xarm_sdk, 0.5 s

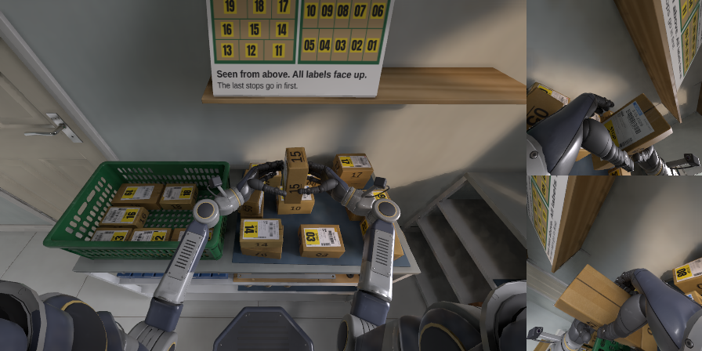R 484 -114 292, 0 100 0, 100 0 -1, 80, tips 15 -2 125, 20 93 126, 4 93 126, -12 93 122, -28 90 109. L 484 -54 294, 0 -100 1, -100 0 2, 96, tips 15 12 123, 21 -105 124, 4 -105 125, -13 -107 122, -27 -101 104. Base. Head 0 50. Camera 110 0 749, 64 0 -77, 0 -100 0
right.set_servo_cartesian([484.1, -113.7, 291.8, -107.8, -89.7, 17.6])
right.set_gripper_position(706)
right.move_thumb(14.9, -1.7, 124.7)
right.move_index(20.1, 92.8, 125.5)
right.move_middle(3.6, 93.2, 125.6)
right.move_ring(-12.2, 93.2, 121.6)
right.move_little(-27.8, 90.2, 108.6)
left.set_servo_cartesian([484.2, -54.1, 293.7, 57.7, -88.6, 32.5])
left.set_gripper_position(850)
left.move_thumb(14.7, 11.7, 123.1)
left.move_index(21.3, -105.1, 124.4)
left.move_middle(3.8, -105.5, 125.4)
left.move_ring(-12.5, -106.6, 121.6)
left.move_little(-27.2, -100.7, 104.2)
base.move(0.0, 0.0, 0.0)
head.move(0.0, 49.9)

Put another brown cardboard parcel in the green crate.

right.set_servo_cartesian([483.9, -113.6, 292.4, -81.1, -89.6, -9.1])
right.set_gripper_position(577)
right.move_thumb(15.7, 23.3, 124.9)
right.move_index(19.8, 79.0, 125.8)
right.move_middle(3.9, 84.8, 125.3)
right.move_ring(-12.1, 89.0, 121.8)
right.move_little(-28.0, 90.7, 108.8)
left.set_servo_cartesian([484.2, -64.0, 293.3, 57.3, -88.6, 33.1])
left.set_gripper_position(832)
left.move_thumb(14.7, 7.7, 124.1)
left.move_index(21.3, -100.1, 125.4)
left.move_middle(3.8, -100.5, 125.4)
left.move_ring(-12.5, -101.6, 121.6)
left.move_little(-28.2, -95.7, 106.2)
